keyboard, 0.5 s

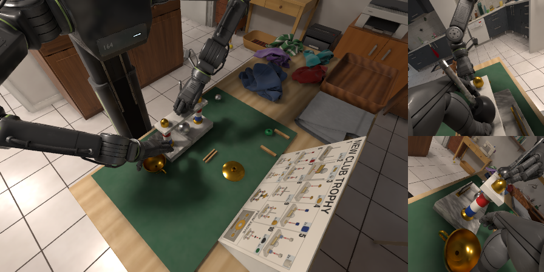R -156 566 335, 0 100 0, 67 0 75, 81, tips 13 -21 98, 18 99 98, 3 100 100, -11 100 96, -24 97 79. L -63 467 488, -25 96 12, 45 0 89, 45, tips 12 -9 104, 20 -66 105, 5 -66 105, -8 -35 47, -18 -35 43. Base. Camera 657, 2 79 61, 100 -3 0

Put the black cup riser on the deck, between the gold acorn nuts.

L> a1 f5 x15 thumb 0 8 1 index 0 -4 1 middle 0 -4 1
